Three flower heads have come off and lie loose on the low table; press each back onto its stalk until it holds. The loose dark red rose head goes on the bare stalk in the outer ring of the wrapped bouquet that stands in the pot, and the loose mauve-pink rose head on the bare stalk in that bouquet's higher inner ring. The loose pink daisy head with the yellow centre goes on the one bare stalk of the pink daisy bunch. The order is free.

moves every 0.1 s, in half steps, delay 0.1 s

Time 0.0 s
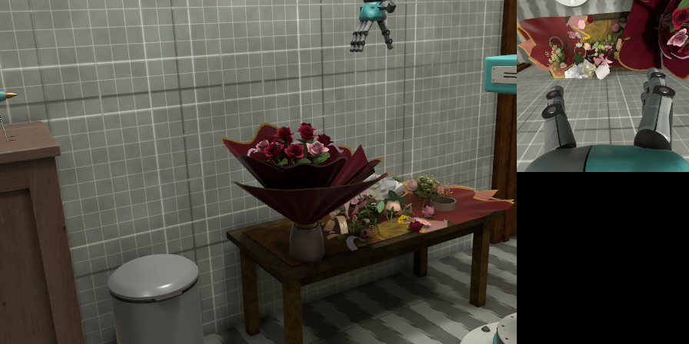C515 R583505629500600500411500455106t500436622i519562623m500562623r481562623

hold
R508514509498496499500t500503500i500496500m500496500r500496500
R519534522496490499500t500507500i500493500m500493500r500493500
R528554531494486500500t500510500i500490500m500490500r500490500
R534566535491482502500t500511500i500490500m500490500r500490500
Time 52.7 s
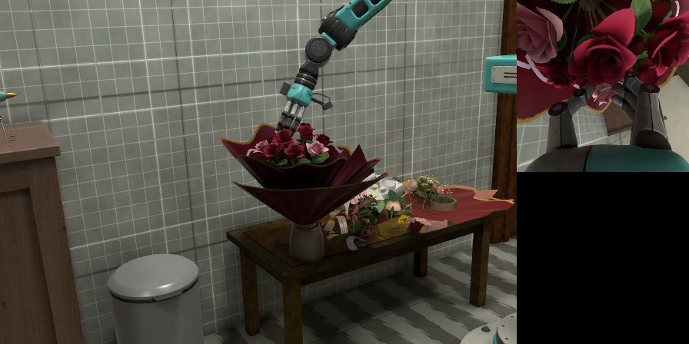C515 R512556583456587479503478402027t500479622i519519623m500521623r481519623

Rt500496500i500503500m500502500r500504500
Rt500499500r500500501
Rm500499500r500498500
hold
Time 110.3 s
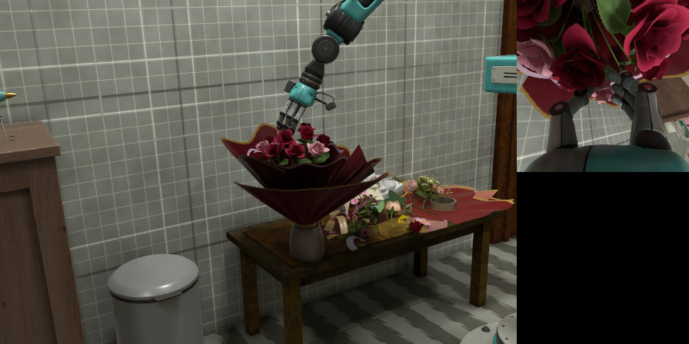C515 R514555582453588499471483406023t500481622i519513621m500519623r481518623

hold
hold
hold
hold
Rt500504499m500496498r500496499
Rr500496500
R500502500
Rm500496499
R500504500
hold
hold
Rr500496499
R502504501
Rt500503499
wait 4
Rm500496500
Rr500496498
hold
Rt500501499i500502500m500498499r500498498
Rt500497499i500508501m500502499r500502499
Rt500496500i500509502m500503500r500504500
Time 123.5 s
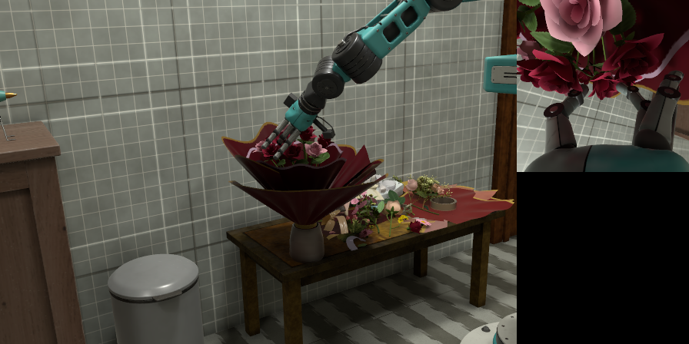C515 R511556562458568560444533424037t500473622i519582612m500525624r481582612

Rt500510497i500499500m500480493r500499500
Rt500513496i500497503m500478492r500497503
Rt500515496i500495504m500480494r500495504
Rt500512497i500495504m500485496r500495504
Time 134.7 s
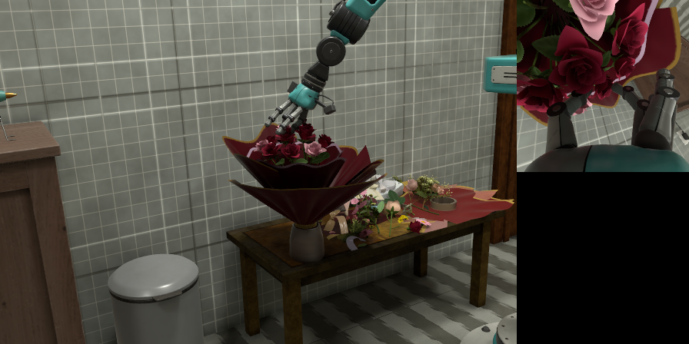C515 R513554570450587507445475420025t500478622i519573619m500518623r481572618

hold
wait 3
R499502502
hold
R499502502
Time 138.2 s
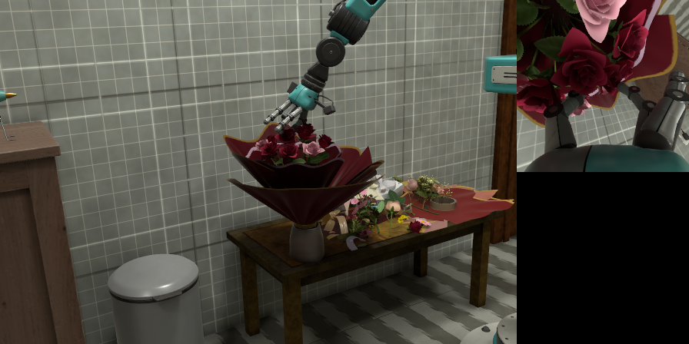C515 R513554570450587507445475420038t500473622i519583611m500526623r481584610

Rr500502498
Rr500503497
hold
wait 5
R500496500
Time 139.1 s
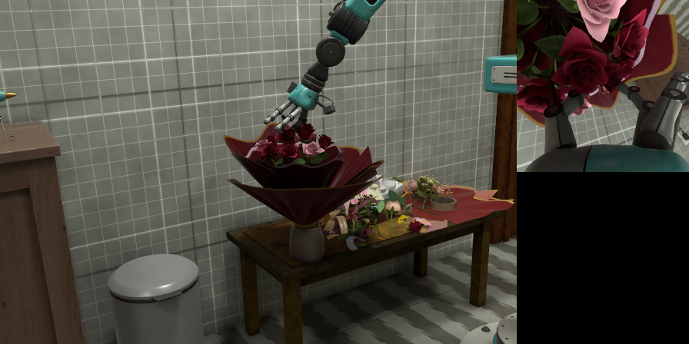C515 R513554570450587507445475420038t500473622i519586609m500526623r481583611

R498492499
R498486499
R498480501
R498474501
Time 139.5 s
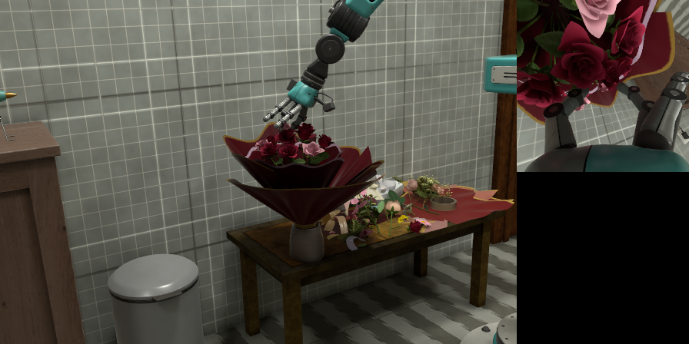C515 R513552570450587507445475420038t500473622i519586609m500526623r481583611

R496470501
R496468501
R498470501
R498474499
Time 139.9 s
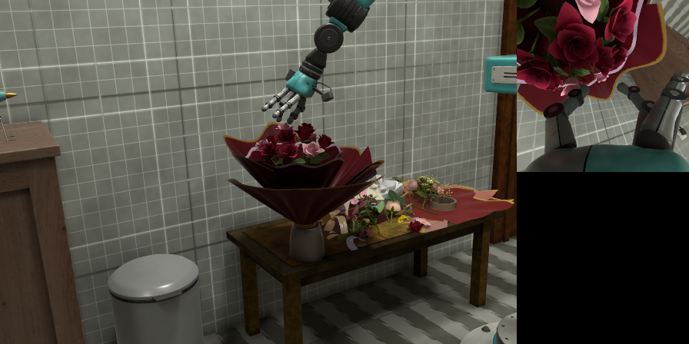C515 R512545570450586507445475420038t500473622i519586609m500526623r481583611

R498478499
R498488499
hold
R500500500
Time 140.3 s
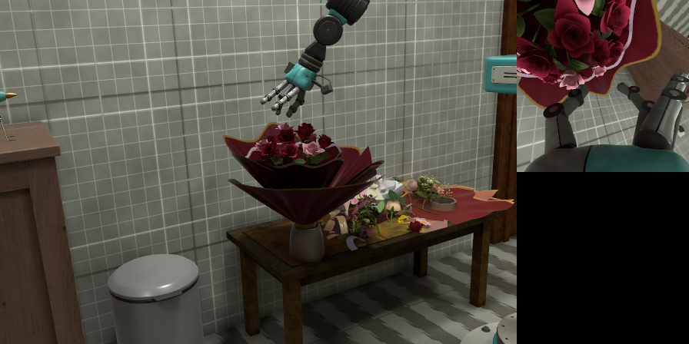C515 R512542570450587507445475420038t500473622i519586609m500526623r481583611

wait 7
Rt500495502i500498502m500504502r500501500
Rt500484504i500491507m500516503r500494505
Rt500472503i500485511m500524503r500488509
Rt500470500i500482512m500532499r500482511
Ri500483509r500486508
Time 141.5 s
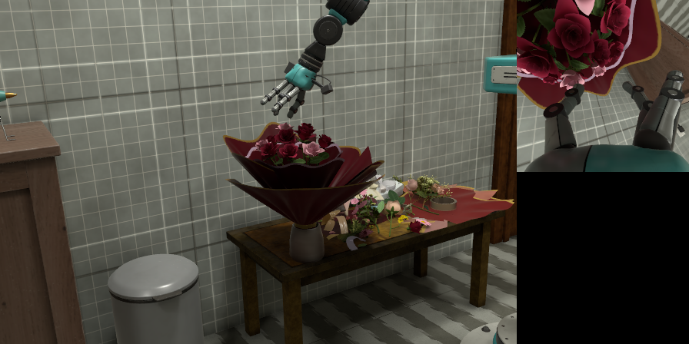C515 R512542570450587507445475420062t500462625i519579614m500538626r481580614

Rt500486497r500490505
Rt500491497i500494502m500506498r500494502
hold
R500500500499504502500t500497498i500499500m500500499r500496501
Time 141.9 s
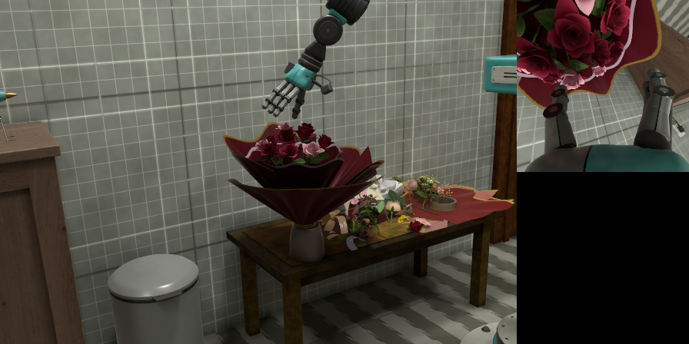C515 R512542570450587507445475420106t500440623i519563623m500562624r481565622

R502498494494518505500t500502499i500495500m500496500r500495500
R502496486491536510500t500507499i500492500m500492500r500492500
R504496480488550513500t500510500i500490500m500490500r500490500
R504494478487554515500t500510500i500489500m500489500r500489500
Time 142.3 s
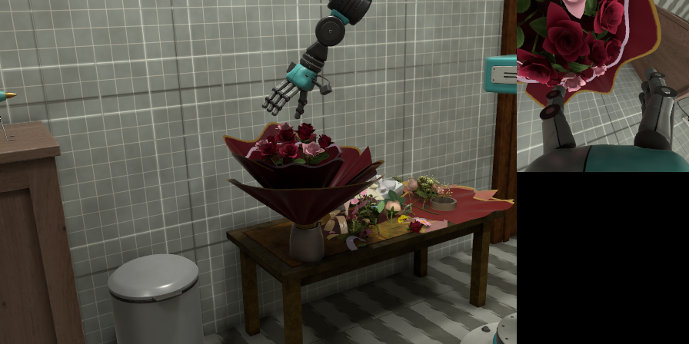C515 R512541569448585511435470430103t500440622i519558623m500558624r481558624

R504494478487556515500t500509500i500489500m500490500r500489500
R504494478487556515500t500508500i500489500m500490500r500489500
R504494478487556515500i500489500m500490500r500489500
R502494478485556514500t500506500i500489500m500490500r500489500
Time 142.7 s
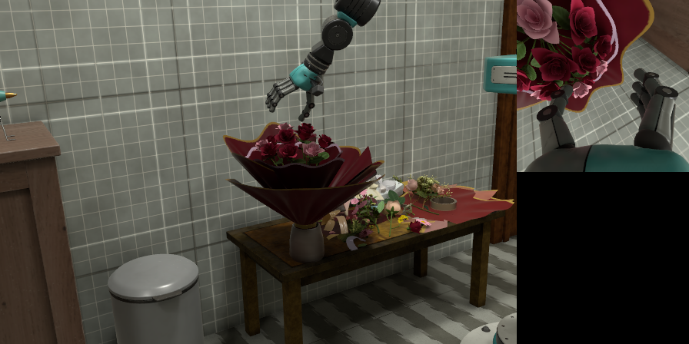C515 R513540565447581525417456466080t500451622i519545623m500546624r481545624

R502494478485556514500t500506499i500490499m500490499r500490499
R504494480487556515500t500508499i500495499m500496499r500496499
R504494478487556515500t500509499i500496500m500496500r500496500
R502494480487556515500t500509499m500497500
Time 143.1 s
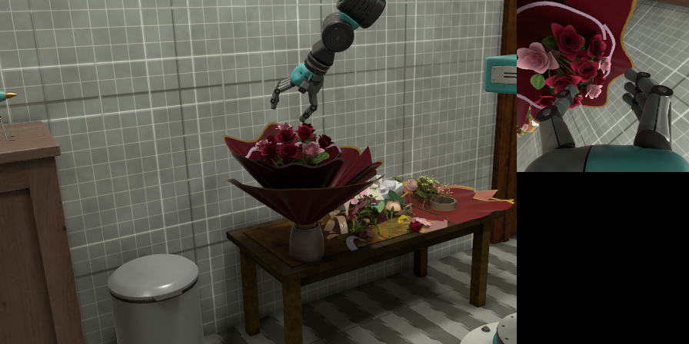C515 R514539560451578539417445508063t500457622i519534623m500535623r481534623

R502496478487556515500t500503500i500496500m500496500r500496500
R504494480487554515500t500498500i500499500m500499500r500499500
R502500486488546511500t500500501m500499500
R500506494491536508500t500504500
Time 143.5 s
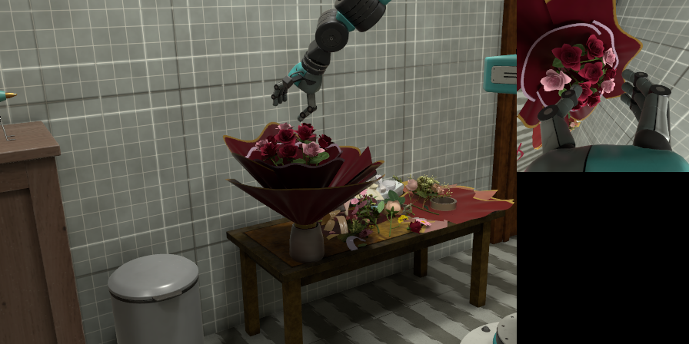C515 R515537556461578549436439546055t500463622i519531623m500532623r481531623

R498514501496520505500t500511499i500496500m500495500r500496500
R497522510t500501500i500501500m500499500r500501500
R496526515t500501500i500501500r500501500
R496526515t500499500i500502500m500502500r500502500
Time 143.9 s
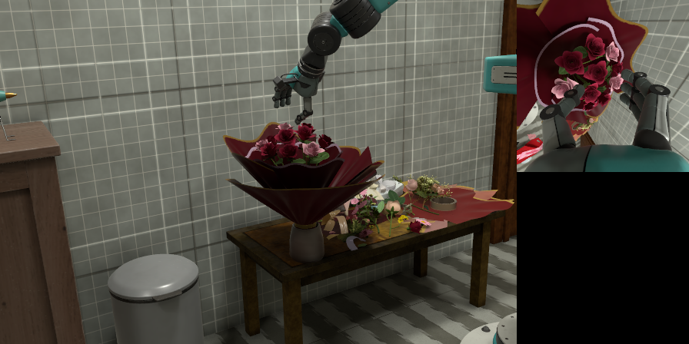C515 R515540556467578552448438559048t500468622i519530623m500530623r481530623

R496524513
R496526513
R496526513
R496522513
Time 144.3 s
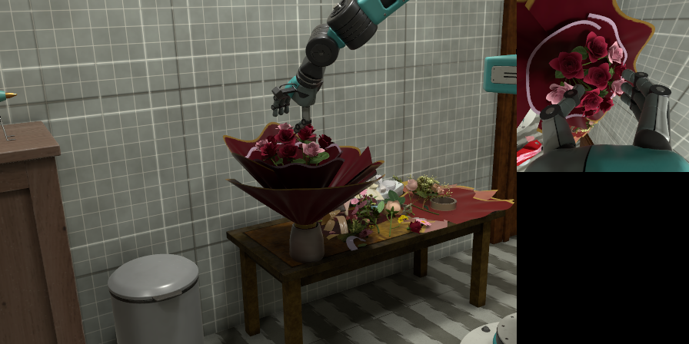C515 R514546559467578553447439559050t500467622i519532623m500532623r481532623

R497516510
hold
hold
hold
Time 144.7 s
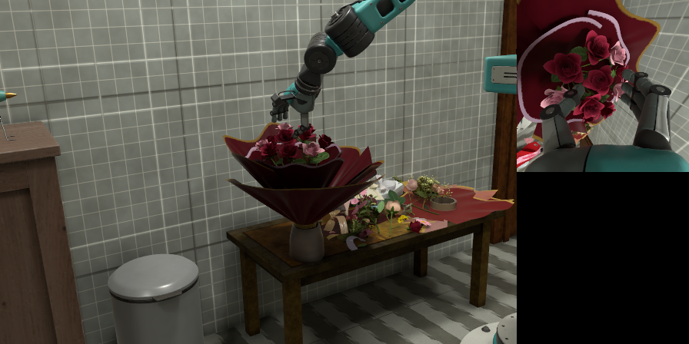C515 R513549561467578552447438559050t500467622i519532623m500532623r481532623

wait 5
R496506505
R493512508
R495516511
R495516509
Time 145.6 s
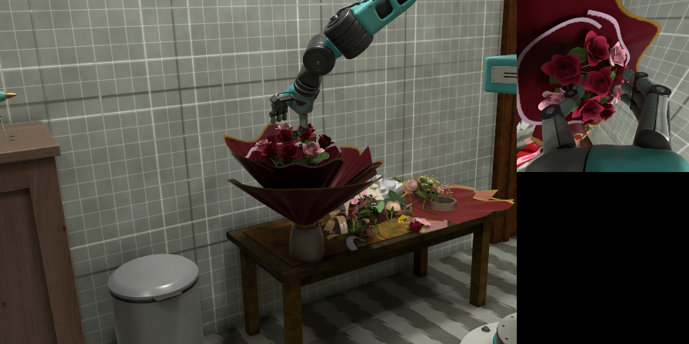C515 R512551562467578552447439559050t500467622i519532623m500532623r481532623

R497516510
R498514508
R498514508
R500516508t500496501
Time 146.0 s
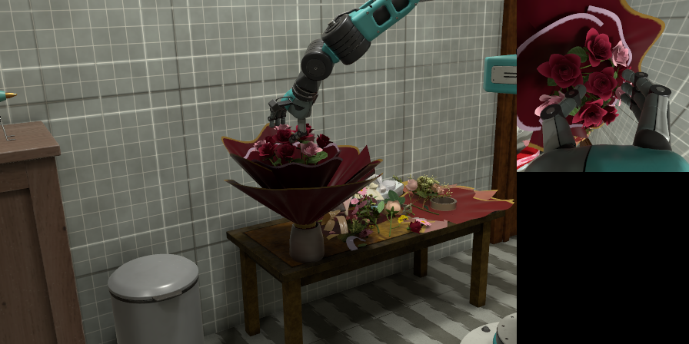C515 R511553563467578552448438559047t500470621i519532623m500532623r481532623

R502518509t500494501
R502516507t500491502
R502516507t500489502
Rt500487502
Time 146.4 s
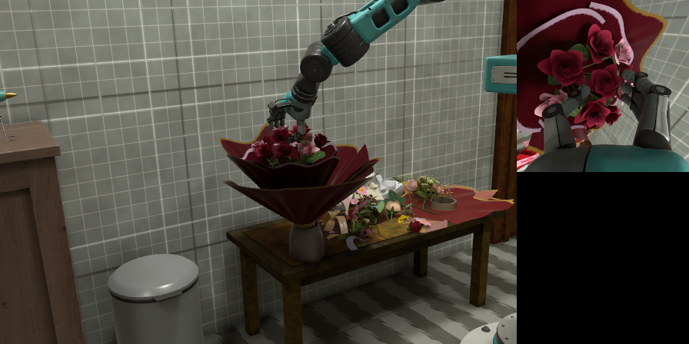C515 R511554564466579552448439559042t500474620i519532623m500532623r481532623

Rt500485503
Rt500483503
Rt500481502
R503516505t500480502
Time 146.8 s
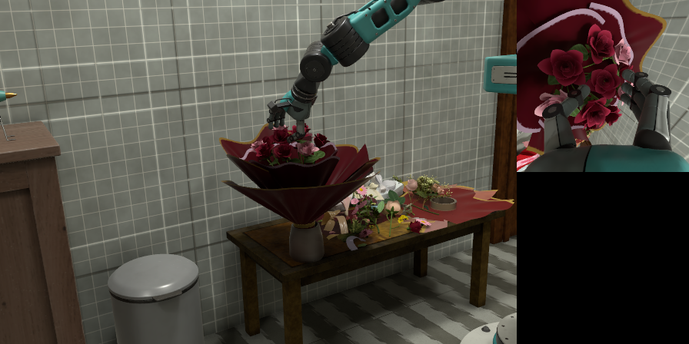C515 R511554564466579552448439559043t500474620i519532623m500532623r481532623

Rt500479502
Rt500478502
Rt500477501
Rt500477501
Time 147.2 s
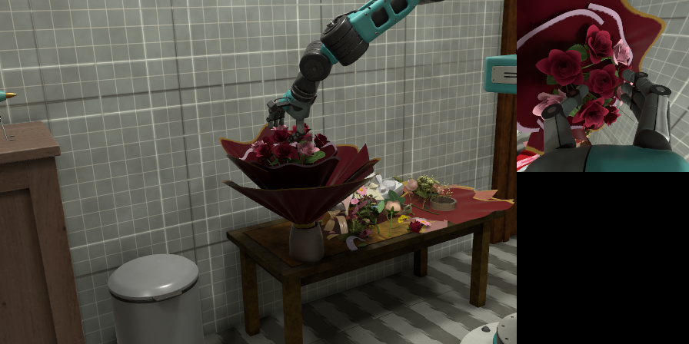C515 R510554564466579552448439559045t500472621i519532623m500532623r481532623

Rt500477500
Rt500476500
hold
hold
hold
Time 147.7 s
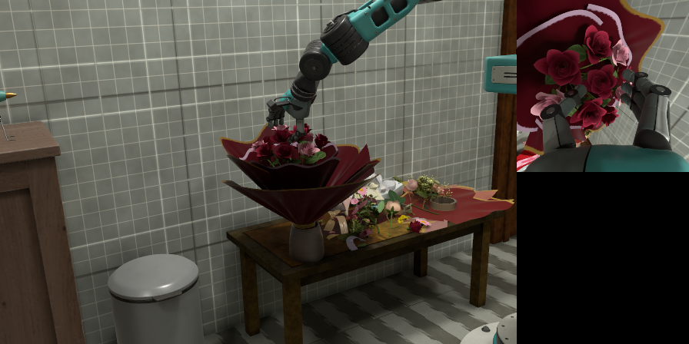C515 R510553564466579551448439559048t500469621i519532623m500532623r481532623

hold
hold
R506516502
R507510498
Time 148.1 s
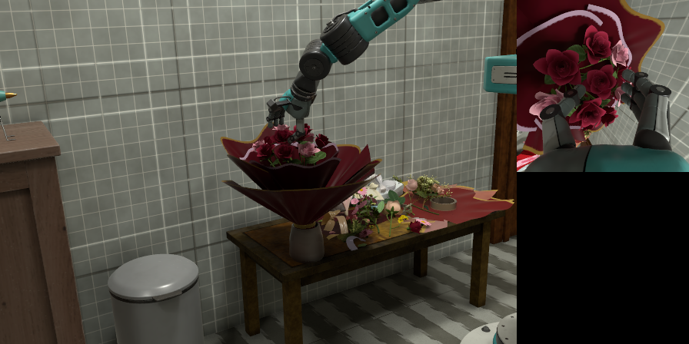C515 R510553564466579551448439560049t500468621i519532623m500532623r481532623

R507504496
R508500494t500483499
R504492493t500493499
R500484492t500510500
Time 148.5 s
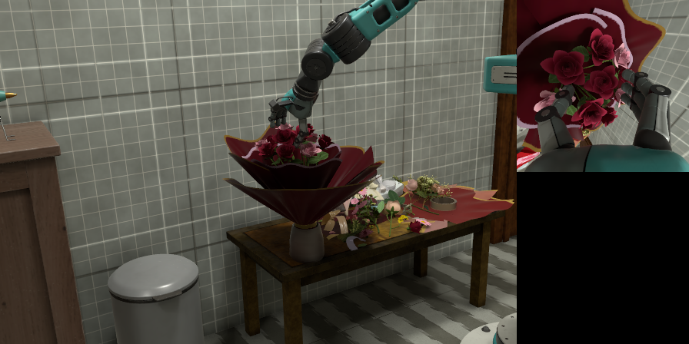C515 R512553563467579552447439559066t500451622i519532623m500532623r481532623

Rt500515500
R501498498t500515500
hold
hold
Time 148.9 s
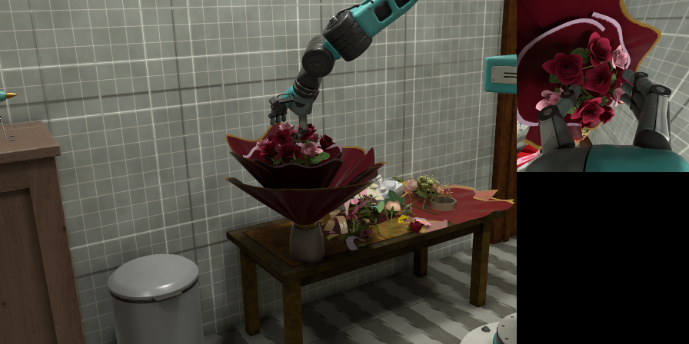C515 R512551562467578552447438559054t500463622i519532623m500532623r481532623

hold
hold
hold
hold
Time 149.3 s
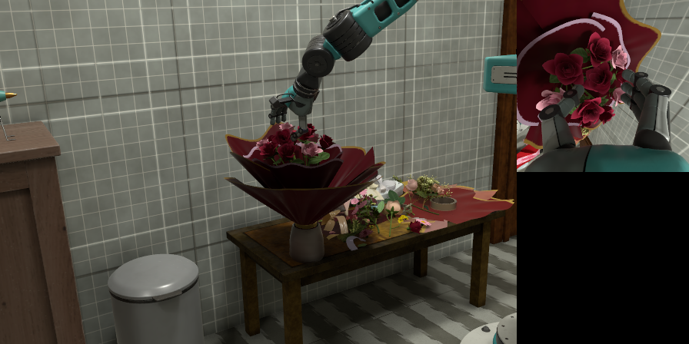C515 R512551562467578552447438559051t500466622i519532623m500532623r481532623

hold
R500488500
R502476501
R502464501
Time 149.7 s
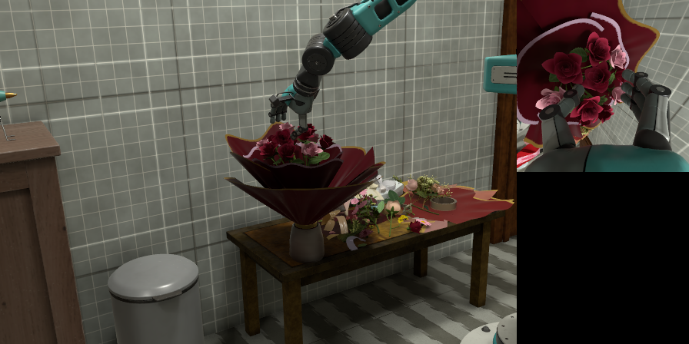C515 R512549562467578552447438559051t500466622i519532623m500532623r481532623

R500460500
R500460500
R502464501
R502478501
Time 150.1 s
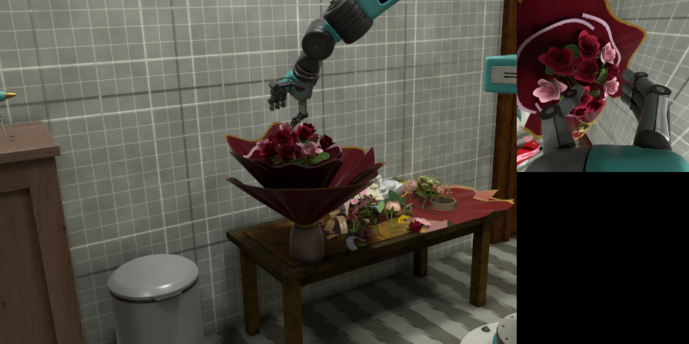C515 R512541562467578552447438559051t500466622i519532623m500532623r481532623

hold
hold
hold
R500500500t500496502i500509501m500505501r500507501
Rt500486503i500524501m500514502r500522501
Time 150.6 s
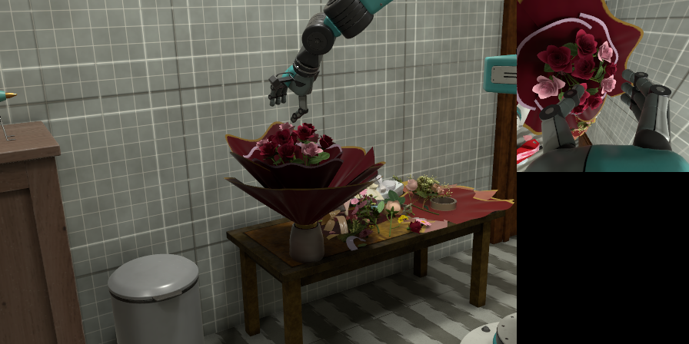C515 R512539562467578552447438559051t500466622i519532623m500532623r481532623

Rt500476502i500540494m500524501r500537496
Rt500476500i500538491m500526499r500541489
Rt500480498i500530488m500519498r500532487
Rt500488497r500520489
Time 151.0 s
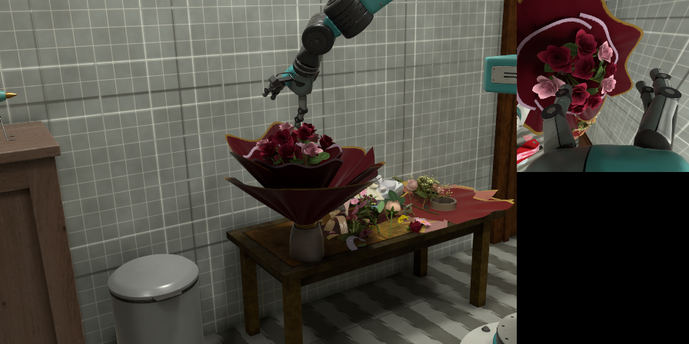C515 R512539562467578552447438559096t500445624i519571619m500556625r481569619

Ri500511492r500512492
Ri500506495r500507495
R500500500501496498500t500500499i500504496m500499500
R499500502505480491500t500504500m500495500
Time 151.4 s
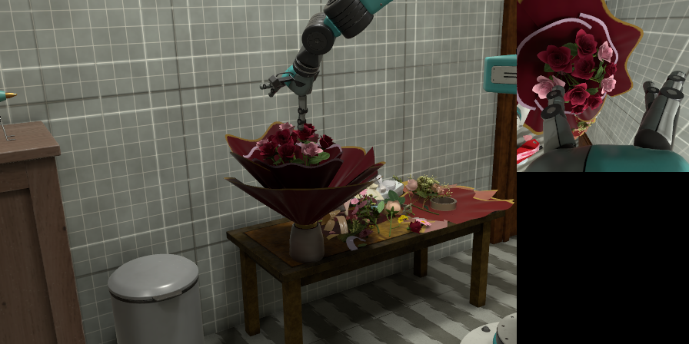C515 R512539562467578552447438558106t500437622i519584610m500562623r481586609

R501498502509462484500t500508500m500492500
R501498502511452478500t500510500m500490500
R501498502511448476500t500510499m500489499
R501498502512446479500t500509499m500489499
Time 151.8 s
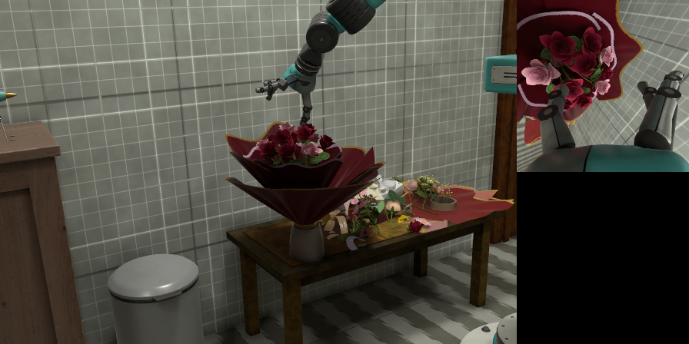C515 R513539563463580547425444535092t500445622i519582612m500553624r481586608

R501498502512446479500t500507500m500490500
R501498504511448476500t500506500m500490500
R501498504511448476500t500506500m500489500
R501498502513448477500t500507500m500495500
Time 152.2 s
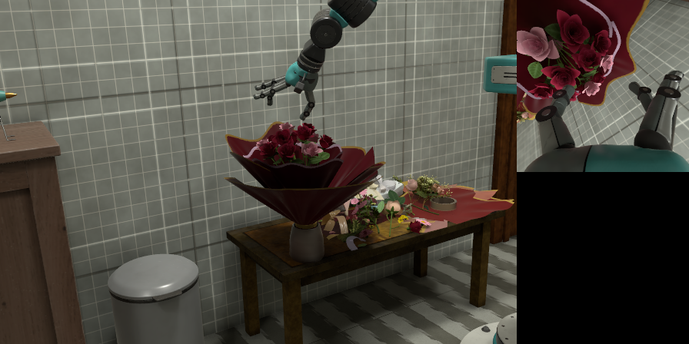C515 R513538563459583539410457495073t500453622i519582612m500541623r481586608

R501498502513448477500t500508500m500495500
R499498502511446476500t500509500
R499498504511448476500t500499500m500493500
R499498502512448479500t500509499i500502498m500479496r500498502
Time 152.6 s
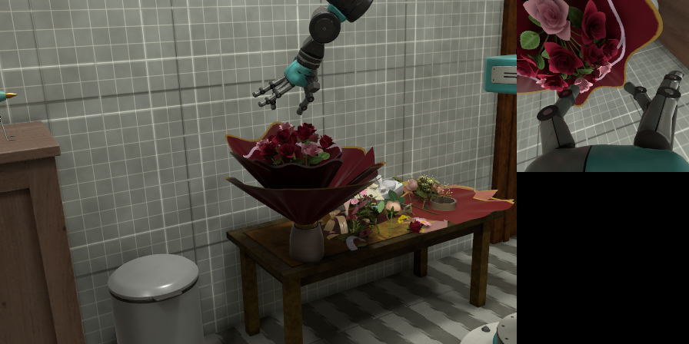C515 R513538564460587530414476455059t500461622i519582612m500535623r481586608

R501498502511446476500t500498500i500504497m500499500r500499500
R501498504511448476500t500502499m500505500
R499500502511450478500t500501500r500501499
R498506501509460484500t500500499m500503500
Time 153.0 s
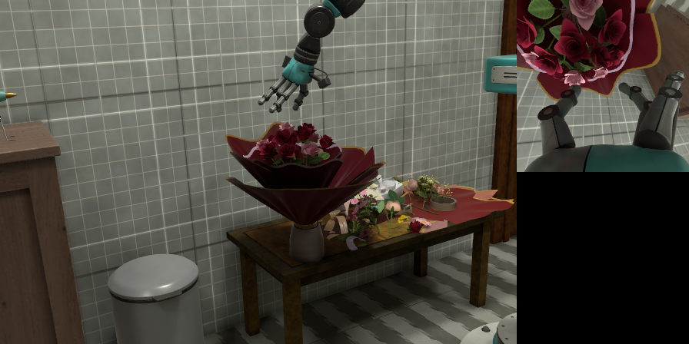C515 R513538564465591523436495423054t500462622i519584611m500530623r481583611

R497512503507472490500t500503500m500502500
R497518503504486493500t500502500i500502498r500503497
R497522503
R495524503
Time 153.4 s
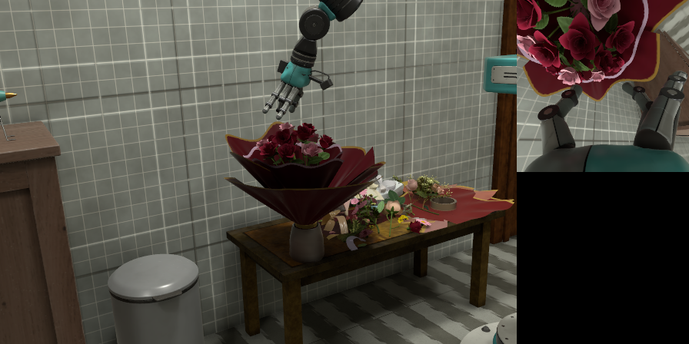C515 R512541564468593521451503413055t500464622i519585610m500533623r481584610

R495526503r500502498
R495526503
R497522503i500503497r500502498
R498514501
